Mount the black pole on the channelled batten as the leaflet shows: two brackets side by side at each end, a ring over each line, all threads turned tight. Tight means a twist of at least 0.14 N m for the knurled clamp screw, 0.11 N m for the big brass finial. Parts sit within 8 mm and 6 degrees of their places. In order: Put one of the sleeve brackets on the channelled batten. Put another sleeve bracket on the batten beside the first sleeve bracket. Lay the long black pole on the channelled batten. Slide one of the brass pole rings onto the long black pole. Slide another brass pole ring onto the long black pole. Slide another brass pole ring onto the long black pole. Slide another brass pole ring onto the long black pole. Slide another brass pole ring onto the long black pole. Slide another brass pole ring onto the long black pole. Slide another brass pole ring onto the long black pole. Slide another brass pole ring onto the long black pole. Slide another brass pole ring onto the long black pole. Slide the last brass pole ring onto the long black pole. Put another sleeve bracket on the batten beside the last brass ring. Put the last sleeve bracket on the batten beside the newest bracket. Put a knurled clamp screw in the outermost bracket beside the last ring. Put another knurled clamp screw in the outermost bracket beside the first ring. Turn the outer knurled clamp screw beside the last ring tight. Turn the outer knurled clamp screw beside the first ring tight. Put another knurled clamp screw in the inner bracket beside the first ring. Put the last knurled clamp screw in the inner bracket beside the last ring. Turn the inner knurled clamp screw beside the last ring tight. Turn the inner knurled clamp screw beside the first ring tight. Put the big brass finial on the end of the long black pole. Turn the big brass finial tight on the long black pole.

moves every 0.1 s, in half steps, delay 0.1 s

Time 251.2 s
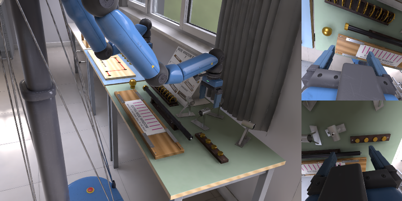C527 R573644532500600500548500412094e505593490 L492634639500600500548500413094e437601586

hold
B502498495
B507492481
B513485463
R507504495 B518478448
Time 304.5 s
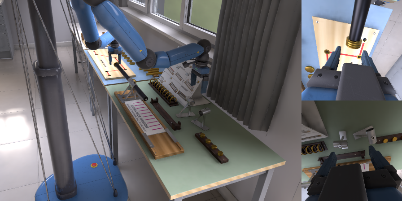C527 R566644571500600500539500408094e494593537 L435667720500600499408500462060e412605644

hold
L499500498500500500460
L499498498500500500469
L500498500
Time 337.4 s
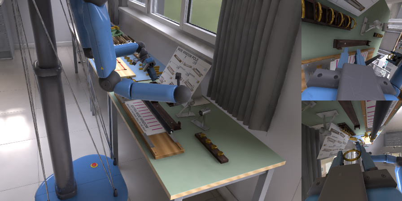C527 R532643537494556583403516482050e458610510 L511659632541580456531442424021e417610620

R553522387444502477500 L523544620570500526500
R548526385441502476500 L520536606561500524500
R543528385439500476500 L517526588551500521500
R533532391443500479500 L512518564538500515500
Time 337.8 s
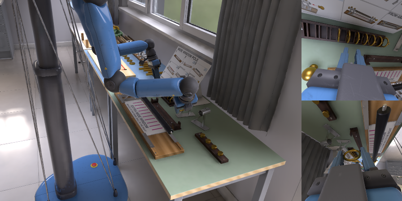C527 R542649512507585553406523475050e463609507 L515667656524597496537487408021e428607625

R518536403446500482500 L508512542525500510500
R497544420451498485500 L504508522515500505500
R477548436459498488500
R456554459469498493500
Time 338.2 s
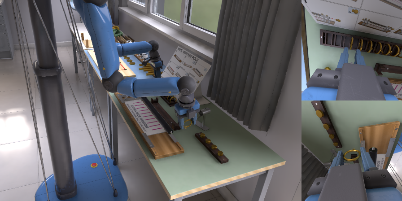C527 R542658494517596521409523466050e458610509 L516669662519598508538500407021e431606625

R441558480479498495500
R444550494487500499500
R459534499494500500500
R478518500
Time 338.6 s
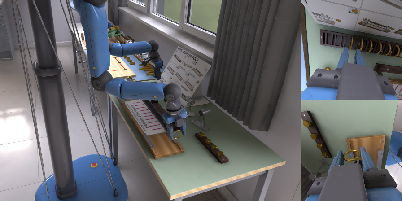C527 R531669492518598510410521463050e446611513 L516669661519598508538500407021e431606625

hold
hold
hold
R492500518497500499500
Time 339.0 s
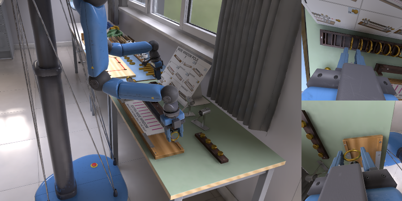C527 R531669492518598510410521463050e445611513 L516669661519598508538500407021e431606625

R483500534
R481500544
R477498552
R472498567
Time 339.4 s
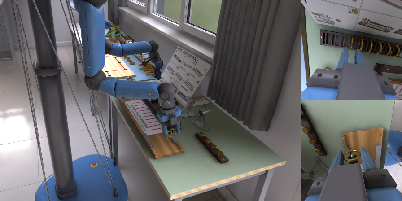C527 R526669501519598509410520462050e438611515 L516669661519598508538500407021e431606625

R466500584
R459498599
R454498608
R453498612
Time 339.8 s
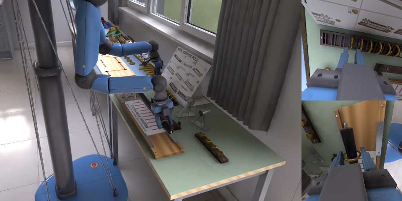C527 R518669522519598508410520462050e427610513 L516669661519598508538500407021e431606625

R453498612
R454498614
R454498614
R454498614
